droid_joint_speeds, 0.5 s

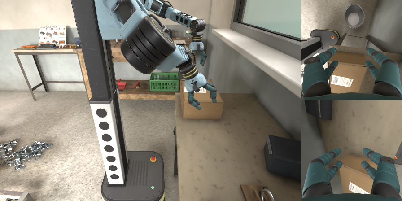R joints 39 64 -85 131 14 -69 -95, 384 -208 956, 50 -3 -87, -86 5 -50, 50, tips 18 -33 131, 19 33 131, -19 32 131, -19 -32 131. L joints 64 59 -87 110 69 -76 -121, 423 235 984, 2 0 -100, 100 8 2, 70, tips 18 43 131, 19 -43 131, -19 -43 131, -19 43 131. Torso joints 868. Base. Camera 186 -855 1327, -4 87 -49, 100 3 -4

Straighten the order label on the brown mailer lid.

done
